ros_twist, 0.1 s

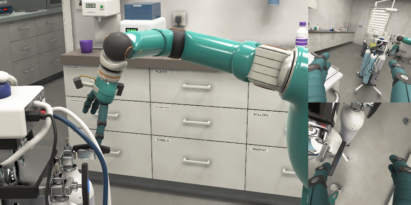R 183 -684 918, -9 -38 -92, -79 -53 30, 126, tips 0 -75 146, 12 74 147, -12 74 147. L 464 121 1081, 33 -94 -7, -93 -34 14, 126, tips 0 75 145, 12 -74 147, -12 -74 147. Camera 1217 -154 1311, -91 -31 -28, -32 95 -2

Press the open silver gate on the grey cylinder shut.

right_twist: {linear: {x: 0.005, y: 0.001, z: -0.045}, angular: {x: 0.00, y: 0.00, z: 0.00}}
right_gripper: {position: 0.126}
right_thumb: {thumb_x: 0.000, thumb_y: 0.000, thumb_z: 0.000}
right_index: {index_x: 0.000, index_y: 0.000, index_z: 0.000}
right_middle: {middle_x: 0.000, middle_y: 0.000, middle_z: 0.000}
left_twist: {linear: {x: 0.000, y: 0.000, z: 0.000}, angular: {x: 0.00, y: 0.00, z: 0.00}}
left_gripper: {position: 0.126}
left_thumb: {thumb_x: 0.000, thumb_y: 0.000, thumb_z: 0.000}
left_index: {index_x: 0.000, index_y: 0.000, index_z: 0.000}
left_middle: {middle_x: 0.000, middle_y: 0.000, middle_z: 0.000}
